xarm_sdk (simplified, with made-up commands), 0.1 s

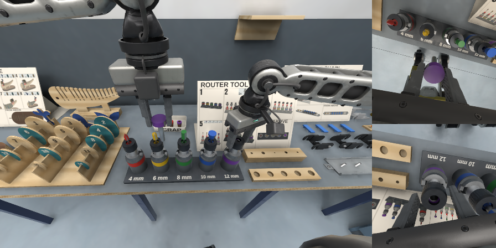R 348 -239 153, 0 0 -100, -21 98 0, 54. L 345 -4 287, 0 0 -100, -14 -99 0, 33. Base. Camera 122 -18 463, 73 -16 -66, -21 -98 0
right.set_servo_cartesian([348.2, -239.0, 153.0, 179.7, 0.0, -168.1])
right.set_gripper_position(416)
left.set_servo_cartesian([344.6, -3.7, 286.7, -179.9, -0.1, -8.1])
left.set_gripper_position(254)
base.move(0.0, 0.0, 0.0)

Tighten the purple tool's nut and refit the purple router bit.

right.set_servo_cartesian([348.2, -238.8, 153.0, 180.0, 0.4, -139.6])
left.set_servo_cartesian([344.6, -3.7, 287.1, -179.9, -0.1, -8.1])
left.set_gripper_position(177)
